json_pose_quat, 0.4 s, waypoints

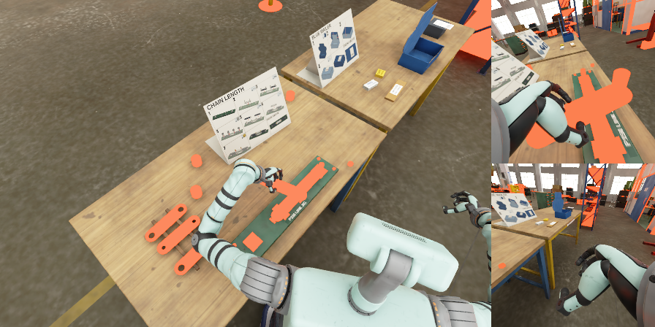R 466 -348 1053, 37 52 -77, 82 -58 1, 32, tips 13 8 92, 13 70 92, 5 36 62. L 458 232 990, -16 -49 -85, -96 27 3, 27, tips 13 -13 92, 13 -67 92, 5 -38 53. Base. Camera -121 250 1916, 58 11 -81, 19 -98 0
{"right": {"position": [0.466, -0.348, 1.053], "rotation": [0.155, -0.834, -0.434, -0.305], "gripper": 0.032, "thumb": [0.013, 0.008, 0.092], "index": [0.013, 0.070, 0.092], "middle": [0.005, 0.036, 0.062]}, "left": {"position": [0.458, 0.232, 0.990], "rotation": [0.223, 0.584, -0.765, 0.152], "gripper": 0.027, "thumb": [0.013, -0.013, 0.092], "index": [0.013, -0.067, 0.092], "middle": [0.005, -0.038, 0.053]}, "base": [0.000, 0.000, 0.000]}

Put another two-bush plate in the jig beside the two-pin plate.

{"right": {"position": [0.467, -0.351, 1.052], "rotation": [0.156, -0.833, -0.433, -0.305], "gripper": 0.033, "thumb": [0.013, 0.007, 0.092], "middle": [0.005, 0.037, 0.061]}, "left": {"position": [0.459, 0.230, 0.992], "rotation": [0.223, 0.585, -0.765, 0.151], "gripper": 0.012, "thumb": [0.014, -0.031, 0.086], "index": [0.016, -0.049, 0.085]}, "base": [0.022, -0.043, 0.123]}
